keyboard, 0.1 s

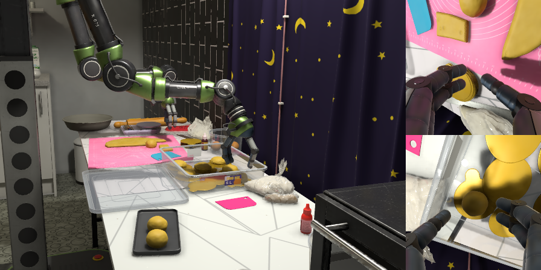R 129 403 1365, 0 100 0, -79 0 62, 63, tips 0 -41 146, 12 39 147, -12 39 147. L -141 397 1914, 18 89 -42, -35 46 82, 20, tips 0 19 145, 12 -18 146, -12 -18 146. Base. Camera 1232, 0 22 97, 100 -1 0

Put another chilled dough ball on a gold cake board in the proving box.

R> a10 r12 s15 e4 z2
